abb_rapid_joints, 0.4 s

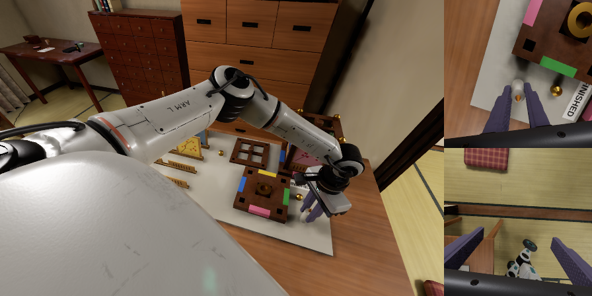R joints 154 58 -137 56 -72 115 -126, 400 -570 501, 0 0 -100, -91 -41 0, 128. L joints 86 12 -116 71 -85 63 -154, 512 66 57, 0 0 -100, 54 84 0, 24. Torso joints 392. Base. Head 46 45. Camera 126 59 623, 49 52 -70, 73 -69 0
T_ROB_R: MoveAbsJ [153.6,58.2,-136.9,55.7,-72.1,115.2,-125.7], vmax, fine, tool0;
T_ROB_R: g_MoveTo 128.0;
T_ROB_L: MoveAbsJ [86.3,11.9,-115.8,71.3,-84.6,63.4,-153.8], vmax, fine, tool0;
T_ROB_L: g_MoveTo 23.8;
Set_torso [391.5];
Set_base [0.0,0.0,0.0];
Set_head [46.5,44.7];

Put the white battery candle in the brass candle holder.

T_ROB_R: MoveAbsJ [153.7,58.3,-136.9,55.8,-72.1,115.2,-125.6], vmax, fine, tool0;
T_ROB_L: MoveAbsJ [87.6,12.5,-115.4,72.7,-84.4,64.2,-153.3], vmax, fine, tool0;
T_ROB_L: g_MoveTo 0.0;
Set_base [-0.3,0.0,0.0];
Set_head [46.3,44.7];
